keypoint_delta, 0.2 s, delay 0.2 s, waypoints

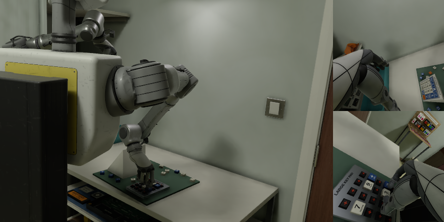R -54 580 1218, 0 100 0, 63 0 -78, 11, tips 17 32 123, 18 70 123, 7 48 70, -11 45 62. L -254 128 1416, 0 100 0, -32 0 -95, 104, tips 9 10 133, 25 -112 135, 6 -113 135, -11 -113 131. Base. Camera 621, 1 20 98, 100 -7 0

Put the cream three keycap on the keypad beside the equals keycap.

R499495499505500494495500507t501506500i500496501m500499510r500498509 L500500500500500500500500500 B500500500
